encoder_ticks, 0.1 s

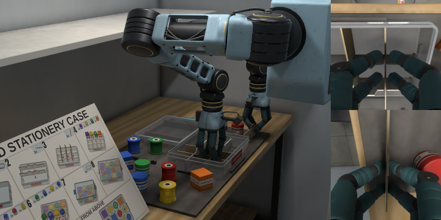R joints 65 81 -102 132 61 -67 54, 298 -286 45, -1 0 -100, 100 7 -1, 0, tips 19 -5 130, 19 8 130, -19 7 130, -19 -6 131. L joints 94 17 -123 119 76 -60 21, 301 33 60, 0 0 -100, -10 100 0, 8, tips 19 12 131, 19 -12 130, -19 -13 130, -19 12 130. Torso joints 728. Base. Camera -291 1129 580, 54 -79 -30, -83 -56 -1
2784,2970,887,3550,2738,1291,2660,0,19,-5,130,19,8,130,-19,7,130,-19,-6,131,3112,2243,645,3406,2911,1362,2282,8,19,12,131,19,-12,130,-19,-13,130,-19,12,130,728,0,0,2048

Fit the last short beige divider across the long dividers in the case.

2828,3013,930,3609,2803,1227,2645,0,19,6,125,19,-9,121,-19,-11,121,-19,10,121,3174,2315,666,3450,2973,1341,2258,16,19,17,131,19,-16,130,-19,-16,130,-19,16,130,729,0,0,2048
